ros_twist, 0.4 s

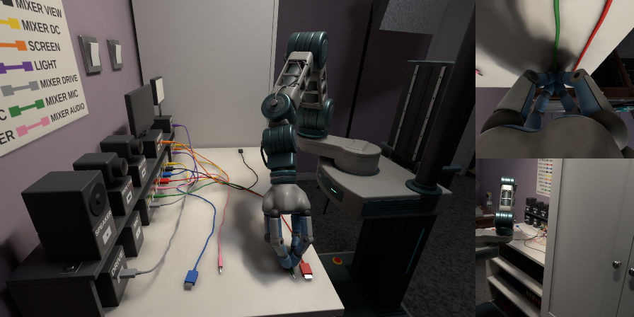R 398 345 26, 1 56 -83, -70 59 39, 0, tips 0 -10 158, 12 0 159, 0 7 157, -10 0 158. Base. Camera 553 721 430, -10 -91 -40, -99 10 1

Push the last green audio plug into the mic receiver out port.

twist: {linear: {x: 0.000, y: 0.000, z: 0.051}, angular: {x: 0.00, y: 0.00, z: 0.00}}
gripper: {position: 0.000}
thumb: {thumb_x: 0.000, thumb_y: -0.020, thumb_z: 0.017}
index: {index_x: 0.025, index_y: 0.000, index_z: 0.030}
middle: {middle_x: 0.000, middle_y: 0.027, middle_z: 0.027}
ring: {ring_x: -0.025, ring_y: 0.000, ring_z: 0.030}
cmd_vel: {linear: {x: 0.000, y: 0.000}, angular: {z: 0.000}}
